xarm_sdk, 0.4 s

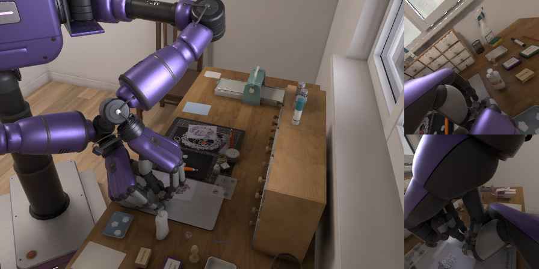R 646 409 782, 36 64 -68, 85 -52 -4, 18, tips 28 50 218, 26 110 220, 12 79 110, -18 75 98, -40 74 89. L 645 416 822, 0 0 -100, -63 -77 0, 15, tips 23 -59 217, 42 -104 220, 10 -97 219, -17 -76 98, -39 -74 89. Camera 1391 147 1684, -69 39 -61, 47 88 4
right.set_servo_cartesian([645.9, 409.3, 781.6, -177.0, -46.9, 56.6])
right.set_gripper_position(92)
right.move_thumb(27.9, 50.3, 218.2)
right.move_index(26.4, 110.1, 220.4)
right.move_middle(11.8, 79.4, 109.7)
right.move_ring(-17.5, 75.4, 98.1)
right.move_little(-39.5, 73.7, 88.8)
left.set_servo_cartesian([645.1, 416.4, 821.9, -180.0, 0.0, -39.3])
left.set_gripper_position(74)
left.move_thumb(23.2, -59.5, 217.0)
left.move_index(42.4, -104.1, 220.1)
left.move_middle(10.4, -96.6, 218.8)
left.move_ring(-17.4, -75.6, 98.2)
left.move_little(-38.7, -73.6, 89.1)

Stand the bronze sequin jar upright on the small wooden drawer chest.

right.set_servo_cartesian([640.2, 399.9, 791.7, -177.1, -46.9, 56.7])
right.set_gripper_position(190)
right.move_thumb(26.6, 38.4, 217.7)
right.move_index(26.1, 126.1, 218.8)
right.move_middle(11.1, 77.7, 123.1)
right.move_ring(-17.4, 71.2, 112.0)
right.move_little(-38.2, 70.0, 96.6)
left.set_servo_cartesian([646.1, 416.8, 841.7, -180.0, 0.0, -39.4])
left.set_gripper_position(3)
left.move_thumb(25.2, -64.4, 216.0)
left.move_index(40.4, -97.1, 218.1)
left.move_middle(10.7, -97.7, 218.9)
left.move_ring(-17.6, -76.0, 97.8)
left.move_little(-38.3, -73.6, 89.4)
